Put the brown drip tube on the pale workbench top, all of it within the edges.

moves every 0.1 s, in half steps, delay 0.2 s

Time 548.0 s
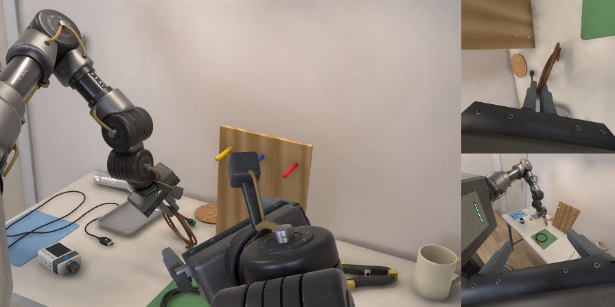C524 R498586390472534590585465539110e513606282 L470677554536578551439561449008e409576546

L475544485
L481540487
L484532490
L490526494
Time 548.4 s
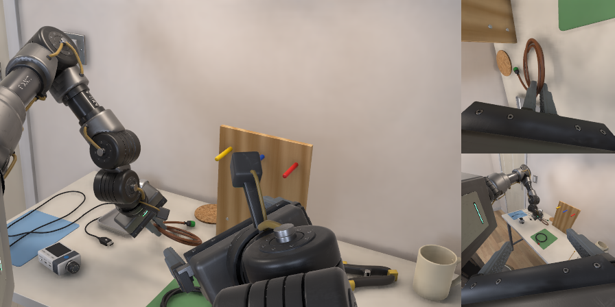C524 R499586390472534590585465539110e513606282 L464687551535579551439561449009e407584548

L496514495
L497506499
hold
hold
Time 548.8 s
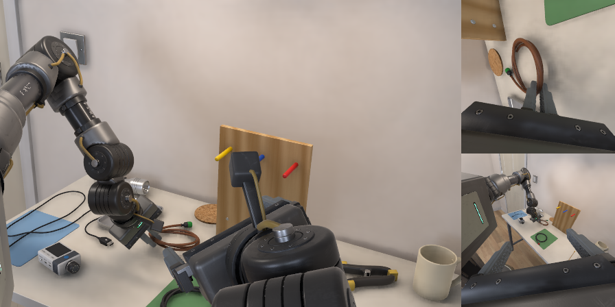C524 R498586390472534590585465539110e513606282 L461693549536578551439561449009e406588548

hold
hold
hold
hold
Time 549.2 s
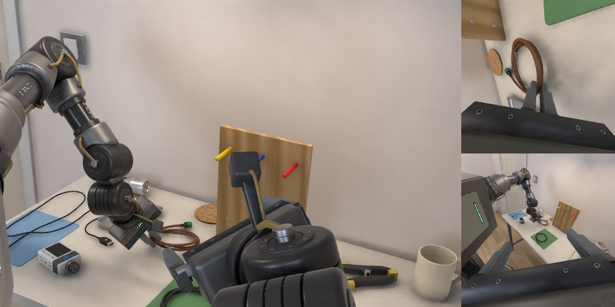C524 R498586390472534590585465539110e513606282 L461693549536578551439561449009e406589548

L500500500500500500515
hold
hold
hold
hold
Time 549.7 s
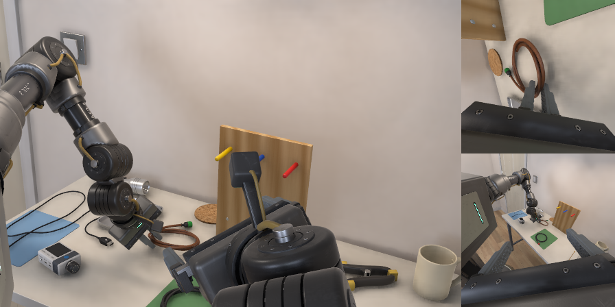C524 R498586390472534590585465539110e513606282 L461693549536578551439561449021e406589548

L498492496
L495482494
L493462490
L491442486
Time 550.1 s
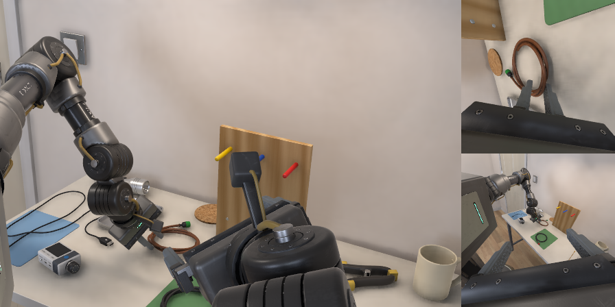C524 R498586390472534590585465539110e513606282 L461693549536579551439561449024e406588548

L495426489
L496418495
L498430501
L499452503
